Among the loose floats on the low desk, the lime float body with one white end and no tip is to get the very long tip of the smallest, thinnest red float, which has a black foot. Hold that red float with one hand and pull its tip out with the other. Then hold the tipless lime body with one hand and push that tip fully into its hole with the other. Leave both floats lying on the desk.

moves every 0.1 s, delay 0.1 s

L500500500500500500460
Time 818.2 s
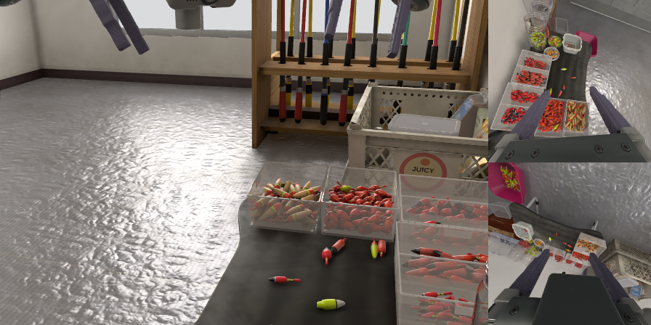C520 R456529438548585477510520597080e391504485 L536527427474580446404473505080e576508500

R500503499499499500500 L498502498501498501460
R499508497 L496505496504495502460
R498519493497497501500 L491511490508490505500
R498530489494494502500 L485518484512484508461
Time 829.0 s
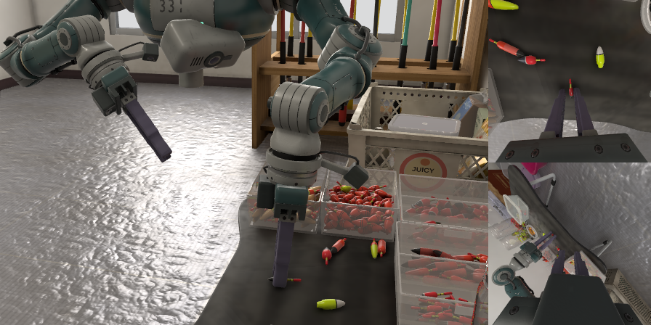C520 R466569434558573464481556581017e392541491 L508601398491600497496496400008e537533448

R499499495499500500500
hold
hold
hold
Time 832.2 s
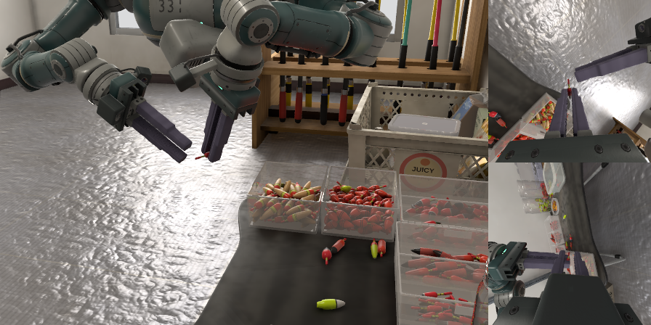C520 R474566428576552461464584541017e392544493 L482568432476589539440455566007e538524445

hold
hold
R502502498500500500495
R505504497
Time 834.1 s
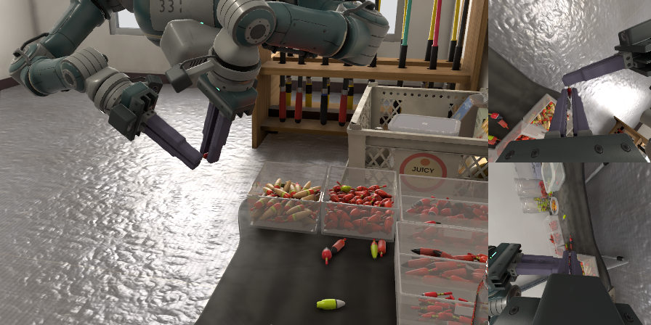C520 R478569426576552461464584541002e396545491 L482569432476589539440455566007e538524445

R497500498
R496500497
R496501497
R496501497
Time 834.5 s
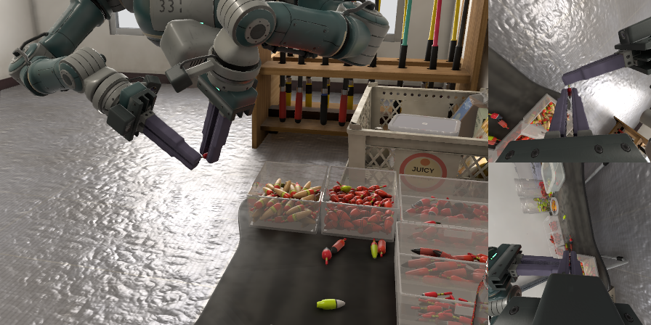C520 R478569425576552461464584541002e396545491 L482569432476589539440455566007e538524445

R496500497
R496500496
R496499496
R497500497
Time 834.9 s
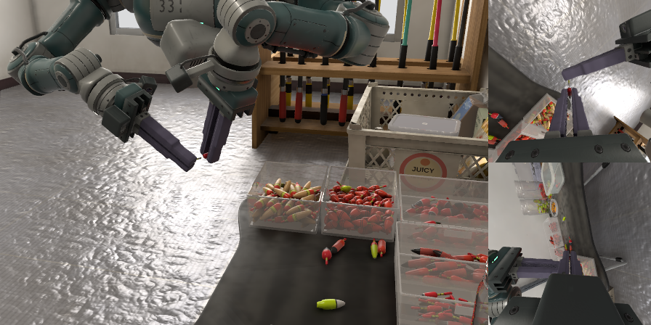C520 R476569424576552461464584541002e396544491 L482569432476589539440455566007e538524445

hold
hold
hold
L504500504500497500500
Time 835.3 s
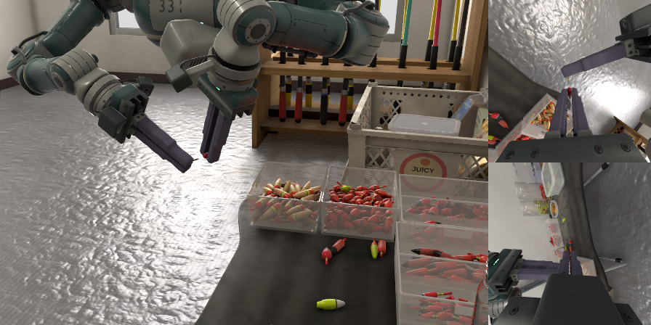C520 R475569423576552461464584541002e396544491 L482569432476589539440455566007e538524445

L508500506499493500500
L512502502498485500500
L514504495497477499500
L514506485496470498500
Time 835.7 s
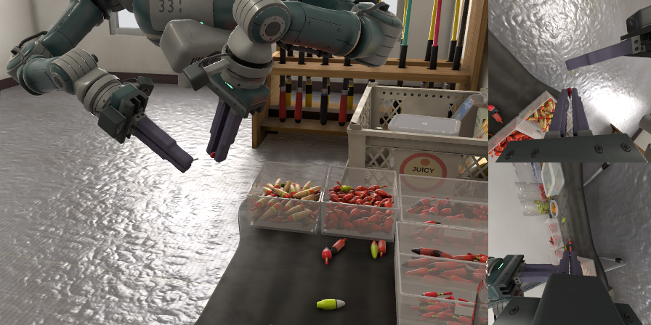C520 R475569423576552461464584541002e396544491 L486569432470590531428457555007e547525448

L513507477496467498500
L512508472495465498500
L512508471495465497500
L512508471495464497500
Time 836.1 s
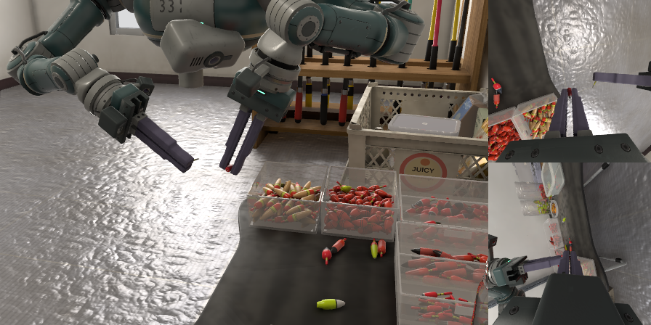C520 R475569423576552461464584541002e396544491 L491572424463592511411462523007e553525452

L513507472495464497500
L514507472495464497500
L514507472495465497500
L514509472496464498500
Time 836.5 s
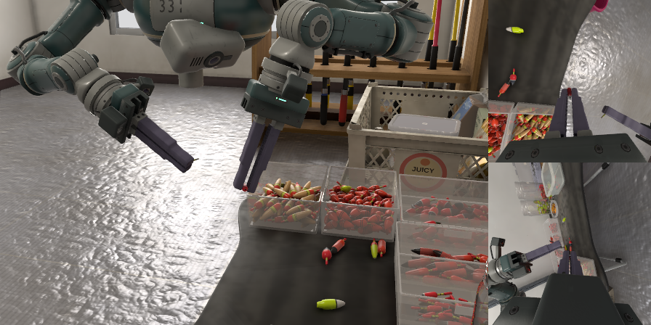C520 R475569423576552461464584541002e396544491 L497575411469594485410466474007e558525455

L514510474498464498500
L515512476500464498500
L514513477501464499500
L513516480504464500500
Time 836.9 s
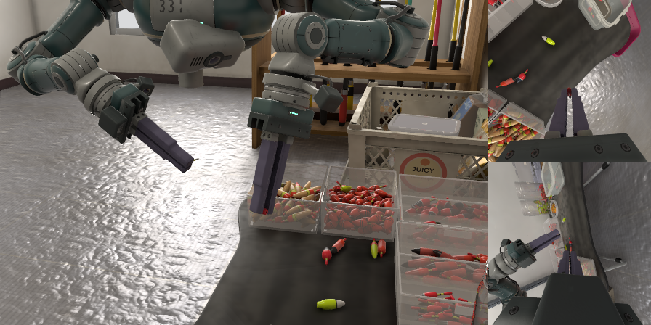C520 R475569423576552461464584541002e396544491 L502579402481594473428467439007e556527455

L512520483507465500500
L509527488512467502500
L506531493515469504500
L504531498516473504500
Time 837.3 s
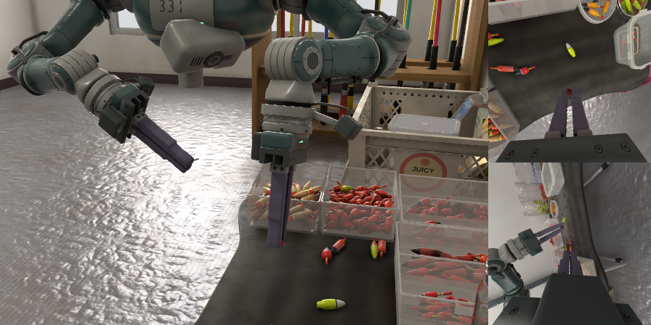C520 R475569423576552461464584541002e396544491 L507590396491598481471479407007e546531450

L503528500514478503500
L501521500511485502500
L501514500506491501500
L501509500503496501500
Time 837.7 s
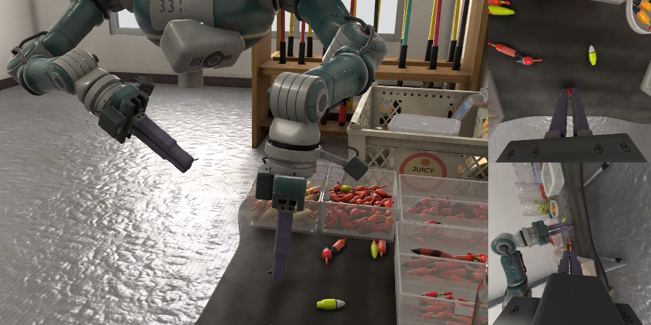C520 R475569423576552461464584541002e396544491 L507599395491599494493493400007e539533448

L501508501501498500515
L500505501500500500500
L500502500
hold
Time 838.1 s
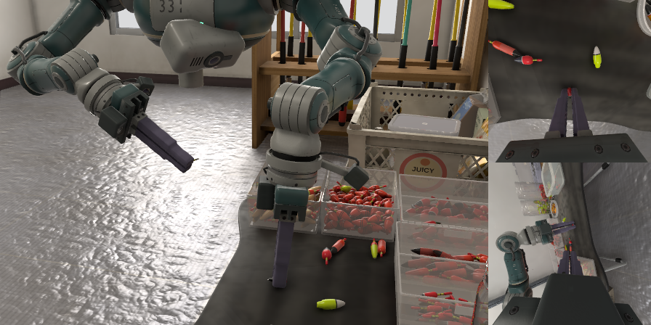C520 R475569423576552461464584541002e396544491 L507601396491599495495495400007e537533448

hold
hold
R500500501
hold
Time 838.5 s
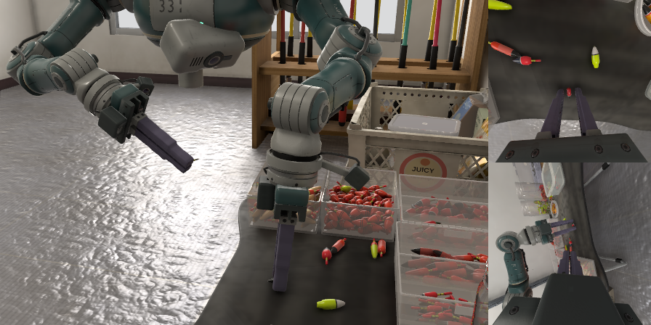C520 R475569423576552461464584541002e396544491 L507601395491599495495494400022e537533448

hold
L500496502500500500509
L500491501500503500500
L502487499498512499500
L504486497497522498500
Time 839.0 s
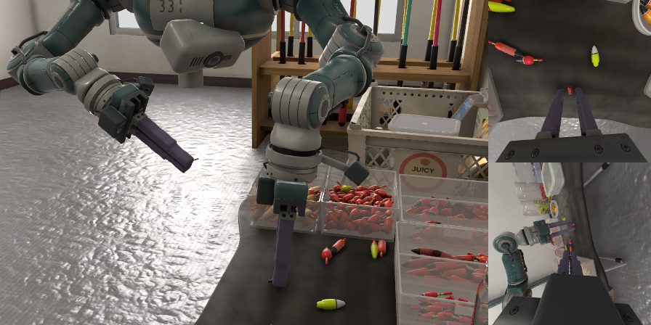C520 R475569423576552461464584541002e396544491 L507598396491599495489494401022e538532448

L505486495496530497500
L505486494496534497500
L505489495496536497500
L506492495495536497500
